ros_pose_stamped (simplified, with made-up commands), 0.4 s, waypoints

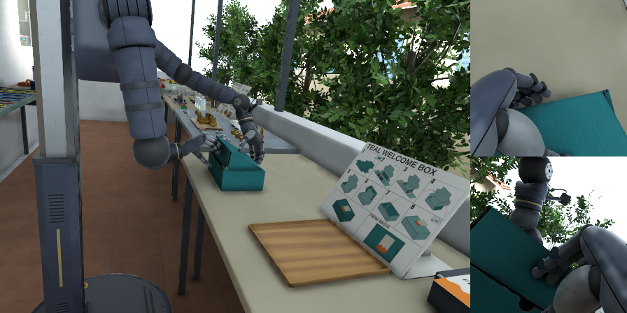R 403 26 911, 90 -6 -42, 42 3 90, 50, tips 11 -12 123, 27 52 126, 4 54 125, -13 50 120, -28 49 109. L 532 1 903, -43 -56 -70, -86 2 51, 79, tips 15 0 124, 21 -94 126, 4 -94 126, -13 -97 121, -26 -95 107. Base. Camera 35 -1048 1234, 37 89 -28, 93 -35 11
right_pose: {position: {x: 0.4035, y: 0.0256, z: 0.9112}, orientation: {x: 0.597, y: 0.595, z: 0.355, w: 0.404}}
right_gripper: {position: 0.0497}
right_thumb: {thumb_x: 0.0114, thumb_y: -0.0117, thumb_z: 0.1228}
right_index: {index_x: 0.0267, index_y: 0.0522, index_z: 0.1263}
right_middle: {middle_x: 0.0042, middle_y: 0.0538, middle_z: 0.1253}
right_ring: {ring_x: -0.0127, ring_y: 0.0499, ring_z: 0.1200}
right_little: {little_x: -0.0276, little_y: 0.0490, little_z: 0.1089}
left_pose: {position: {x: 0.5316, y: 0.0011, z: 0.9031}, orientation: {x: 0.700, y: -0.601, z: 0.021, w: 0.385}}
left_gripper: {position: 0.0787}
left_thumb: {thumb_x: 0.0154, thumb_y: -0.0002, thumb_z: 0.1243}
left_index: {index_x: 0.0208, index_y: -0.0939, index_z: 0.1257}
left_middle: {middle_x: 0.0040, middle_y: -0.0939, middle_z: 0.1256}
left_ring: {ring_x: -0.0127, ring_y: -0.0968, ring_z: 0.1215}
left_little: {little_x: -0.0261, little_y: -0.0953, little_z: 0.1068}
base: {forward: 0.0000, left: 0.0000, turn_left: 0.000}

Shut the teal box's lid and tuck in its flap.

right_pose: {position: {x: 0.4031, y: 0.0246, z: 0.8946}, orientation: {x: 0.588, y: 0.588, z: 0.366, w: 0.418}}
right_gripper: {position: 0.0506}
right_thumb: {thumb_x: 0.0109, thumb_y: -0.0120, thumb_z: 0.1229}
right_index: {index_x: 0.0271, index_y: 0.0542, index_z: 0.1266}
right_ring: {ring_x: -0.0124, ring_y: 0.0494, ring_z: 0.1204}
right_little: {little_x: -0.0276, little_y: 0.0491, little_z: 0.1089}
left_pose: {position: {x: 0.5273, y: 0.0006, z: 0.8975}, orientation: {x: 0.699, y: -0.616, z: 0.055, w: 0.359}}
left_gripper: {position: 0.0806}
left_thumb: {thumb_x: 0.0154, thumb_y: 0.0018, thumb_z: 0.1243}
left_index: {index_x: 0.0208, index_y: -0.0943, index_z: 0.1256}
left_middle: {middle_x: 0.0041, middle_y: -0.0938, middle_z: 0.1256}
left_ring: {ring_x: -0.0128, ring_y: -0.0934, ring_z: 0.1216}
left_little: {little_x: -0.0291, little_y: -0.0963, little_z: 0.1068}
base: {forward: 0.0000, left: 0.0001, turn_left: 0.000}
